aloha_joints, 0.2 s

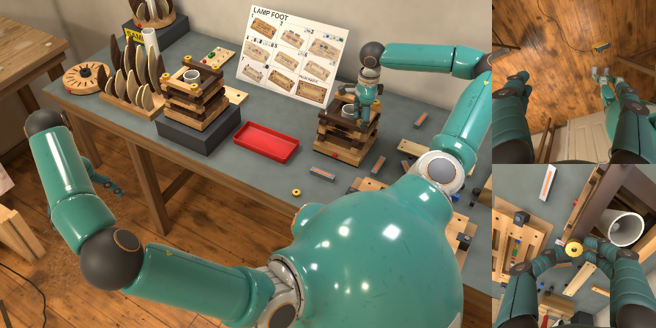R joints 121 96 -106 112 109 -83 69, 400 -374 189, 0 0 -100, 83 -56 0, 29, tips 0 -24 145, 12 23 146, -12 23 146. L joints -6 137 19 77 135 -95 94, 401 457 358, 0 -1 -100, 0 -100 1, 126, tips 0 75 145, 12 -74 147, -12 -74 147. Torso joints 472. Base. Camera -316 449 1112, 60 -34 -73, -53 -84 -5
[-0.110, 2.396, 0.339, 1.350, 2.363, -1.659, 1.633, 1.00, 0.000, 0.075, 0.145, 0.012, -0.074, 0.147, -0.012, -0.074, 0.147, 2.105, 1.683, -1.847, 1.952, 1.898, -1.442, 1.204, 0.23, 0.000, -0.024, 0.145, 0.012, 0.023, 0.146, -0.012, 0.023, 0.146, 0.472, 0.000, 0.000, 0.000]

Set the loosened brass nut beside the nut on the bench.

[-0.108, 2.396, 0.339, 1.351, 2.362, -1.660, 1.633, 1.00, 0.000, 0.075, 0.145, 0.012, -0.074, 0.147, -0.012, -0.074, 0.147, 2.099, 1.680, -1.842, 1.951, 1.898, -1.443, 1.702, 0.23, 0.000, -0.024, 0.145, 0.012, 0.022, 0.146, -0.012, 0.022, 0.147, 0.471, 0.000, 0.000, 0.000]
